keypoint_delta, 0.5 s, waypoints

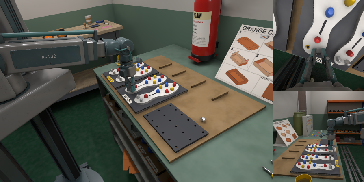R -88 471 766, 0 100 0, 80 0 -60, 15. Base. Camera 525, -7 54 84, 99 12 0

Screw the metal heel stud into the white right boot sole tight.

R500500500483500501517500499 B500500500
